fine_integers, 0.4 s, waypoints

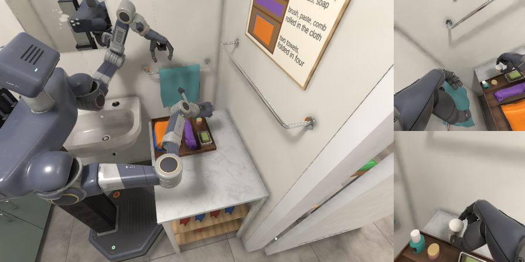R 617 188 166, 18 51 -84, 98 1 21, 19, tips 15 23 124, 15 69 125, 7 45 63, -10 42 56, -22 42 51. L 437 353 411, 1 -9 -100, -98 -18 0, 56, tips 15 -11 125, 24 -82 125, 7 -82 125, -10 -41 66, -21 -39 59. Base. Camera 404 -550 850, 15 66 -74, 97 -23 -1
61735,18814,16612,-19216,-20479,-7556,1917,1512,2320,12419,1526,6938,12511,659,4536,6263,-1050,4236,5589,-2194,4159,5103,43742,35274,41122,23620,-19752,1083,5597,1505,-1124,12472,2359,-8223,12535,651,-8218,12520,-996,-4051,6636,-2122,-3900,5948,0,0,0

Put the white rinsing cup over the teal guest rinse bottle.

60417,25092,16670,-18442,-21007,-7440,384,1603,3194,12235,1623,6202,12423,661,4538,6255,-1072,4261,5552,-2134,4096,5101,43739,35271,41116,23618,-19753,1081,5599,1508,-1103,12471,2368,-8276,12537,646,-8187,12526,-1001,-4068,6605,-2139,-3945,5909,9,-3,3
